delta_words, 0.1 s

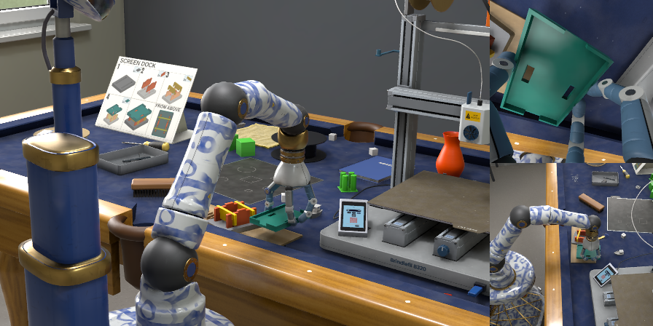R 121 735 1887, 0 100 -1, 72 -1 -69, 69, tips 0 -75 144, 12 22 142, -16 22 142. Base. Camera 794, 0 30 95, 100 -1 0

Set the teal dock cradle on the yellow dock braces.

R left 24 up 23 away 1 cw 5 close 15t500549498i494466488m507468489 B500500500
